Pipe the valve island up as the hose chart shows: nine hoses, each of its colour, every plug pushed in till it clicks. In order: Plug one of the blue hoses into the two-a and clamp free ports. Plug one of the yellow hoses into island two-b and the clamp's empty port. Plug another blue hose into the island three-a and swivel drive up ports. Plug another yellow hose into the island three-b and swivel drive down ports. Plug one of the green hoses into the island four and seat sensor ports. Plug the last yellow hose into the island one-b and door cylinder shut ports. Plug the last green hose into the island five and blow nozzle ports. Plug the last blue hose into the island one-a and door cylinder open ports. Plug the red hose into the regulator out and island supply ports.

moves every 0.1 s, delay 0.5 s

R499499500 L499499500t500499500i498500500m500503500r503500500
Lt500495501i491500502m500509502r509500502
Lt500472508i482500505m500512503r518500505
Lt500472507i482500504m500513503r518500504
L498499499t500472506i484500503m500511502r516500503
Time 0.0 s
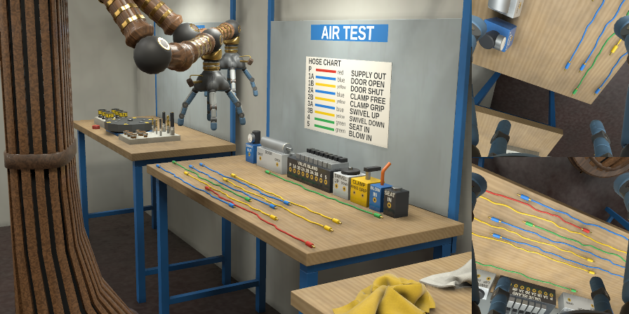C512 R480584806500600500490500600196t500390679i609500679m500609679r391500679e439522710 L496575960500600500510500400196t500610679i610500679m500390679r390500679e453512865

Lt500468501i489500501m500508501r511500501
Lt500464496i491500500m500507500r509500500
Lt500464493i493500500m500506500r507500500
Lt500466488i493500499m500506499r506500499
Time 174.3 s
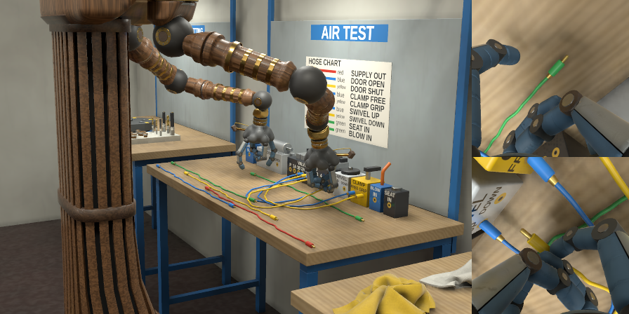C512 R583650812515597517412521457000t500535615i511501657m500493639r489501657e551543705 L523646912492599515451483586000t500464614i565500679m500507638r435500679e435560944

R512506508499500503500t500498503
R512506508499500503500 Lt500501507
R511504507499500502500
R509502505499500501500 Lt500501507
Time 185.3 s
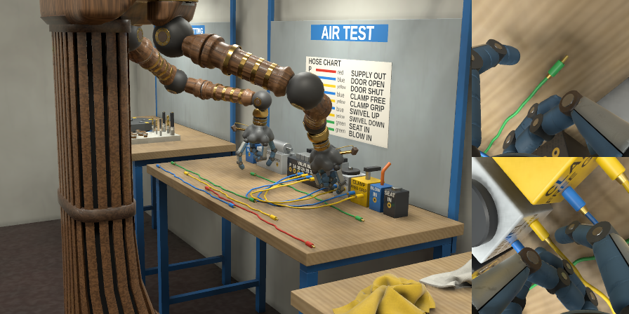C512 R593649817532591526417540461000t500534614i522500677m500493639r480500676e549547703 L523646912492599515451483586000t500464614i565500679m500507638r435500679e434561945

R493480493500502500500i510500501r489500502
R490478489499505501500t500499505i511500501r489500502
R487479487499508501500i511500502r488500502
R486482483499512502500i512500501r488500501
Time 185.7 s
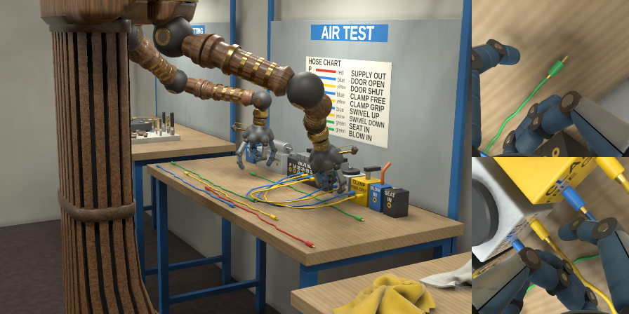C512 R593648817532591526417540461000t500535615i528500677m501492639r474500676e549547703 L523646912492599515451483586000t500464615i565500679m500507639r435500679e434561945

R485485480498515502500i512500501r488500501
R484487479498516502500t500500507i512500501r488500501
R485490478498517503500i512500500m499492488r488500500
R491493478498518503500i512500500r488500500
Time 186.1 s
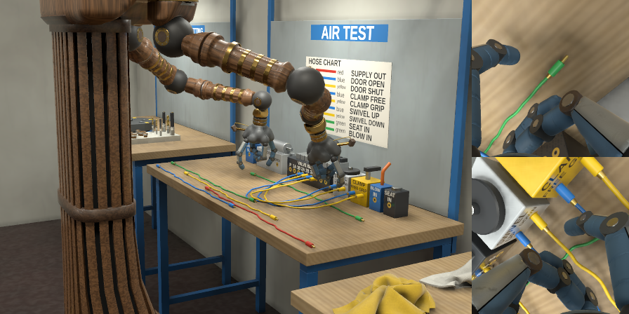C512 R589639814533591524415540466000t500534615i540500678m501493640r462500678e549543699 L523646912492599515451483586000t500464614i565500679m500507638r435500679e434561945

R498495476498518503500i509500500r490500500
R504499475499517503500
R509502474499517503500t500499505m500492488
R512504474499518503500
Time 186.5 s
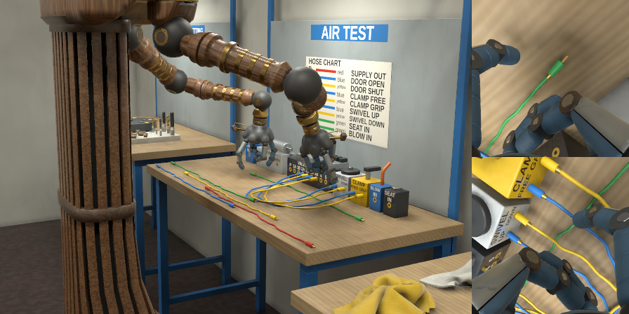C512 R583633804535593515408537485000t500535615i554500679m501492639r447500679e546543694 L523646912492599515451483586000t500464615i565500679m500507639r435500679e434561945

R513504474499518503500
R514503474499517503500t500500506
R513503474499517503500
R513503474500517503500t500500507
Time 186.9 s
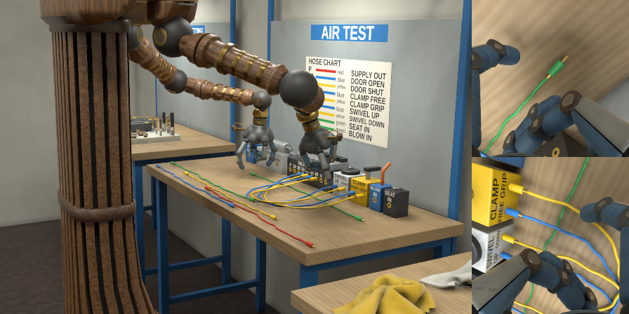C512 R583632793533594504406533509000t500535615i564500679m500493639r436500679e543545690 L523646912492599515451483586000t500464615i565500679m500507638r435500679e434561945

R513504474500517503500
R512505476499517503500
R511506479499518502500
R509509483500518502500
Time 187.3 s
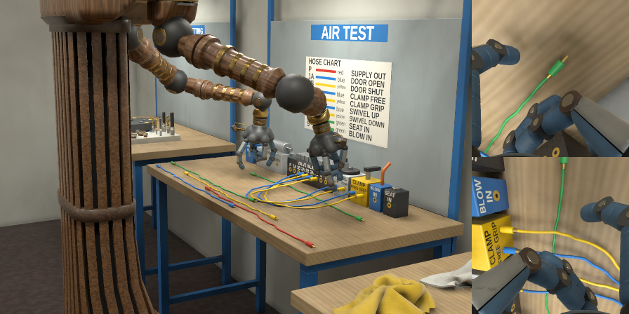C512 R589634781528596495410528534000t500535615i564500679m500492639r436500679e540547686 L523646912492599515451483586000t500464615i565500679m500507639r435500679e434561945

R507512486501517503500e499509505
R506512487501517502500
R505512488501517502500
R504511490501515502500
